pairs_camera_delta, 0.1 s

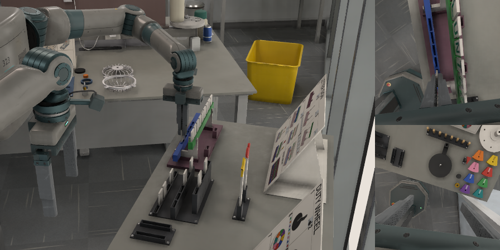R -255 130 1016, -2 89 46, -9 46 -88, 128. L -18 21 1750, -2 89 46, 97 13 -21, 4. Base. Camera 921, 2 -89 -46

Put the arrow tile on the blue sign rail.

R: position x=+0 y=+0 z=+0 | L: position x=-1 y=+10 z=+5 rotation rx=+0.2 ry=+0.2 rz=-0.3 grip=-4 | base forward=+0 left=+0 turn_left=+0.0
